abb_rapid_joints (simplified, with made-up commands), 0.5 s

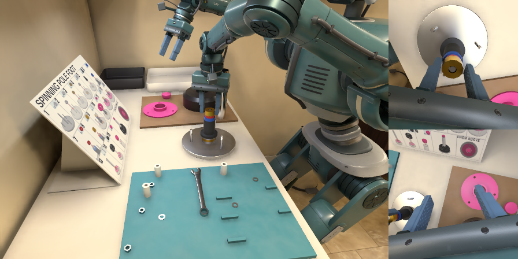R joints 133 71 -114 112 -79 71 15, 476 -300 266, 46 21 -86, 42 -91 0, 71. L joints 119 -6 -112 93 -60 67 153, 359 -97 134, 1 1 -100, 91 -40 0, 39. Torso joints 357. Base. Camera 517 580 477, -14 -85 -52, -99 16 0
T_ROB_R: MoveAbsJ [132.5,71.2,-114.2,111.8,-79.4,71.1,14.8], v10, fine, tool0;
T_ROB_R: g_MoveTo 71.0;
T_ROB_L: MoveAbsJ [118.8,-6.1,-112.4,92.6,-60.3,66.7,152.7], v10, fine, tool0;
T_ROB_L: g_MoveTo 38.7;
Set_torso [357.5];
Set_base [0.0,0.0,0.0];

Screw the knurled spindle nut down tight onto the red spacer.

T_ROB_L: MoveAbsJ [112.3,-3.4,-106.2,93.1,-68.2,72.5,99.8], v60, fine, tool0;
T_ROB_L: g_MoveTo 0.0;
